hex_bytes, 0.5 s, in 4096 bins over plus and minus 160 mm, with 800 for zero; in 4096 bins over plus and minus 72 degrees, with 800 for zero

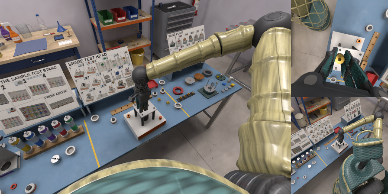R -19 619 479, 0 100 0, -48 0 88, 21. Head -16 48. Camera 885, 0 74 67, 100 0 0

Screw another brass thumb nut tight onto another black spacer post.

8027FB845800800801E35800800
